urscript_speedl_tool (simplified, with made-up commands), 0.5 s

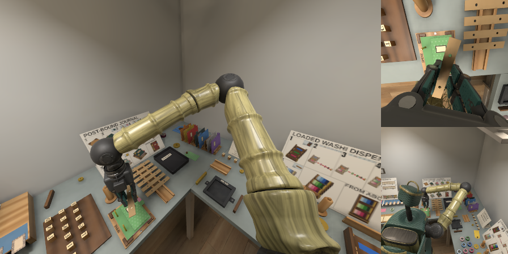R -246 496 303, 7 100 -2, 88 -5 47, 23. Base. Head -29 30. Camera 634, 0 50 87, 100 0 0

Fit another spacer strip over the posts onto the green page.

speedl(in_tool([-0.003, -0.053, 0.052, 0.07, 0.12, -0.64]), a=5)
rq_move(214)
set_base([0.000, 0.000, 0.000])
set_head([0.00, 0.00])
